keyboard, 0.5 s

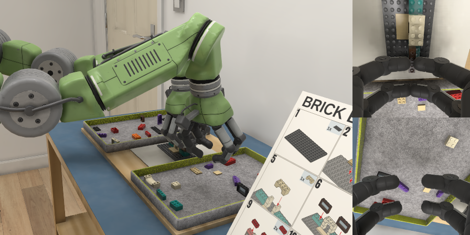R 80 324 752, 15 97 19, -78 0 62, 24, tips 18 -20 130, 18 20 131, -18 20 130, -18 -20 131. L 31 375 928, 7 100 -3, 90 -5 44, 2, tips 19 9 131, 18 -9 131, -18 -6 130, -18 5 130. Base. Camera 425, 0 31 95, 100 -1 0

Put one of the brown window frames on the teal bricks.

L> f4 w1 x2
